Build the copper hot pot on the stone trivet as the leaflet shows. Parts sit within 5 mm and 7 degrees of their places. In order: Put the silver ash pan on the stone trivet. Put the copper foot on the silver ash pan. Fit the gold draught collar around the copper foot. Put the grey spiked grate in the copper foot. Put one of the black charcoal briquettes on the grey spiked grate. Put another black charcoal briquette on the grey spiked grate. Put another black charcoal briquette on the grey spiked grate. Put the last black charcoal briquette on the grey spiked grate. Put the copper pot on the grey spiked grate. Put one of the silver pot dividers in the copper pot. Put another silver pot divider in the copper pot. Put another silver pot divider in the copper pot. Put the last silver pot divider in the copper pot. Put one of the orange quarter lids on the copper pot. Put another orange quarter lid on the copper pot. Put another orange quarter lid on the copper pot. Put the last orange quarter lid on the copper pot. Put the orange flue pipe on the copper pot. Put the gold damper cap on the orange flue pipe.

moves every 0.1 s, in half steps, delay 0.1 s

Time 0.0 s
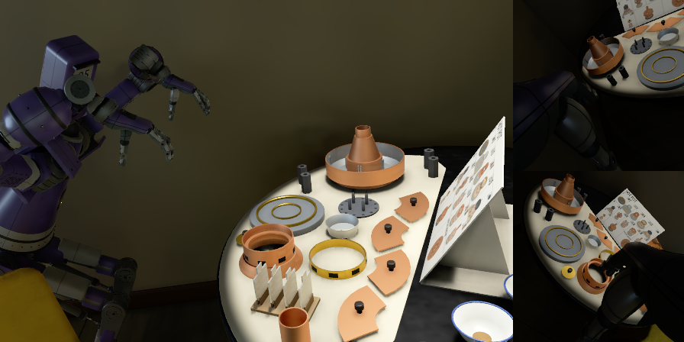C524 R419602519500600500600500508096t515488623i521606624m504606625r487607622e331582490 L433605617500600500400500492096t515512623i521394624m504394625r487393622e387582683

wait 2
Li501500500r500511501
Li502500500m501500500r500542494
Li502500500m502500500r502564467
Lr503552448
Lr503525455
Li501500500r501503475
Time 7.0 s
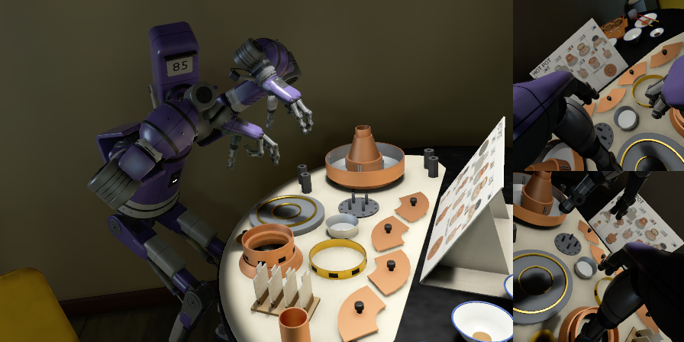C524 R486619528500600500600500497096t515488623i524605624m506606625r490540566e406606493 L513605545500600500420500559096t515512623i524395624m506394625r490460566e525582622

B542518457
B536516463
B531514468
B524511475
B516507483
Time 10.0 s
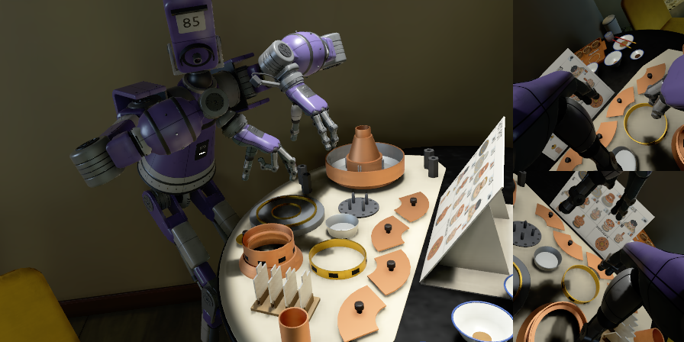C524 R494620509500600500598500480096t515488623i524605624m506606625r490540566e399587492 L523605521500600500431500572096t515512623i524395624m506394625r490460566e548565602

Re494478506 Le499480503
Re492476507 Le499478503
Re492472507 Le497476504
Re492472507 Le497474504
Re495474507 Le497476504
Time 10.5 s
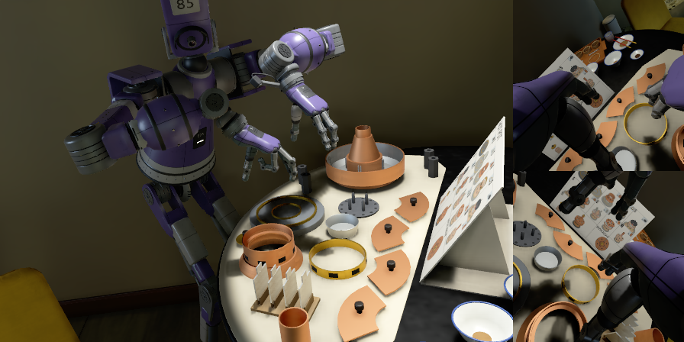C524 R494620509500600500598500480096t515488623i524605624m506606625r490540566e398582493 L523605521500600500431500572096t515512623i524395624m506394625r490460566e548560603

R500498500e495472507 L500498500e495476503
Re495472507 Le495476503
Re496474509 Le493476504
Re496476509 L500498500e493480504
R500498500e497480506 Le495484503
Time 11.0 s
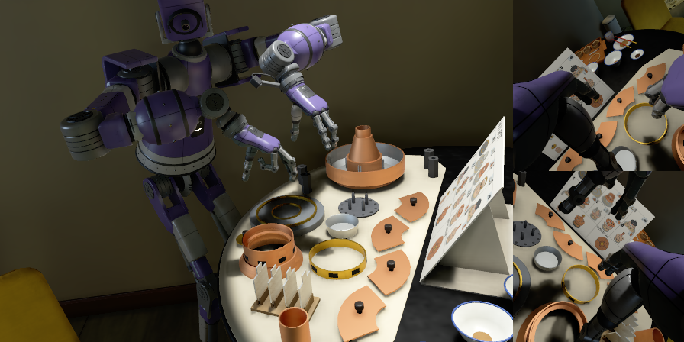C524 R494620509500600500598500480096t515488623i524605624m506606625r490540566e397574496 L523605521500600500431500572096t515512623i524395624m506394625r490460566e546554604

Re498486505 Le495488503
hold
R500496500e499490503 Le497490502
L500498500
hold
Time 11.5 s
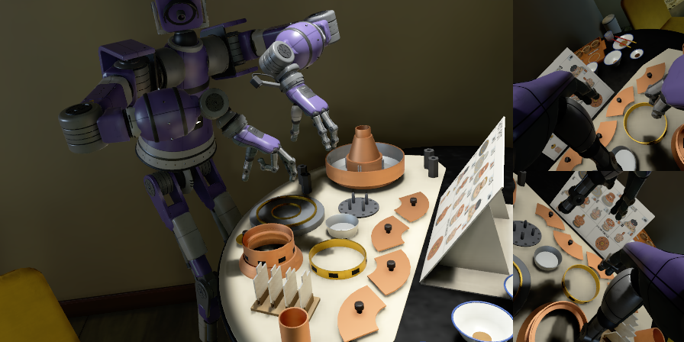C524 R494620509500600500598501480096t515488623i524605624m506606625r490540566e396571497 L523606521500600500431500572096t515512623i524395624m506394625r490460566e545551604

L498500501
hold
hold
hold
R509506504 L507494501t500497501i500506501m500503500
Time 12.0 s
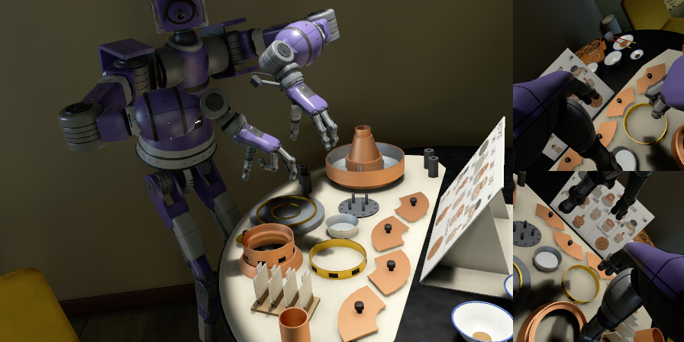C524 R494620509500600500598500480096t515488623i524605624m506606625r490540566e396570497 L523605521500600500431500572096t515512623i524395624m506394625r490460566e545550604

R520518512 L517488502t500491501i500512501m500509500
R537536521 L531480503t500488501i500514501m500512500
R551548526 L541474504t500488500i500512500m500512500
R561556530 L545472507t500489500i500511500m500512500
R564562533 L545472507t500488500i500511500m500512500
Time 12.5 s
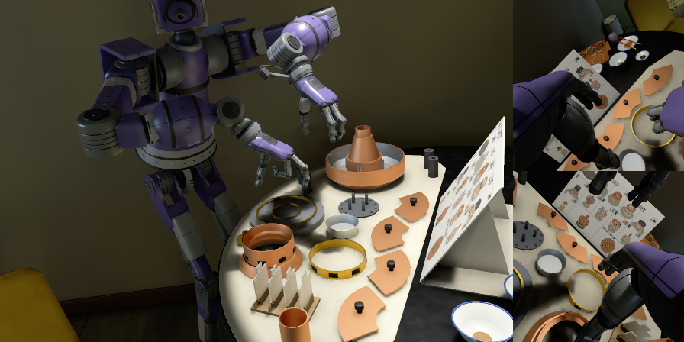C524 R503628513499600500598501480096t515488623i524605624m506606625r490540566e405575497 L530601522500600500431500572075t515499624i524411626m506407625r490460566e546549608

R564562533e569536516 L534478504t500486500i500512500m500512500
R564562533e569534521 L522486502t500488500i500512500m500512500
R565564534e569538525 L509492500t500489500i500512500m500512500
R564564535e568542531 Lt500490500i500513500m500512500
R564562533e566540536 L500498500t500491500i500506500m500512500
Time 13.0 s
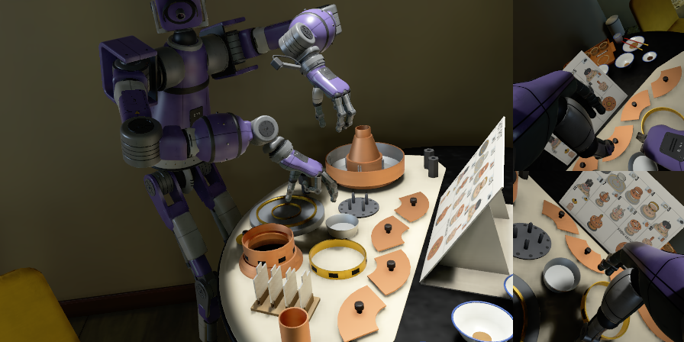C524 R521646523499600500598501480096t515488623i524605624m506606625r490540566e424585502 L537597523500600500431500572038t515481624i524430626m506426625r490460566e548548611

R564562533e565536542 Lt500490500i500506500m500507500
R562560532e560534545 Lt500492500i500504500m500505500
R555554529e554530543 Lt500496500m500504500
R540540521 Lt500500499m500501500
R526526513 Lt500494498i499504498m500504498r500500499
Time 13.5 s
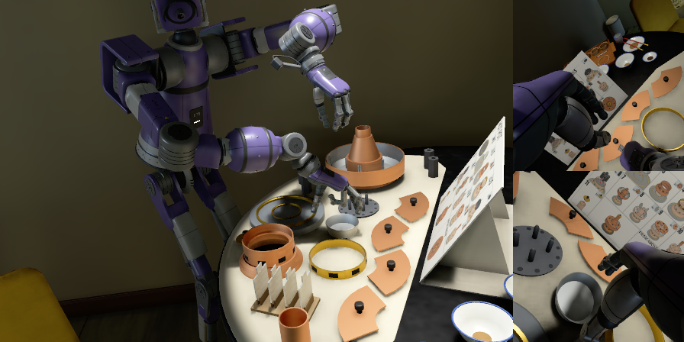C524 R538663532499600500598501480096t515488623i524605624m506606625r490540566e444596515 L537597523500600500431500572017t515470624i524438626m506437625r490460566e548548611

R514510504 Lt500498500i500500499m501501500r499500500
R503504501 Li500499500
Lm500499501r500500501
hold
R500498500
hold
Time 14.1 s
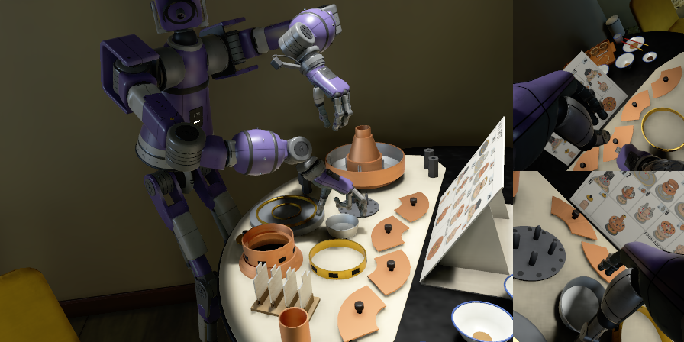C524 R539664532500600500598500480096t515488623i524605624m506606625r490540566e445597517 L537596523500600500431500572015t515468624i524438625m506438625r490460566e548548611

hold
R501498497 L501500497
hold
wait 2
R500516500
R498530501499498498500
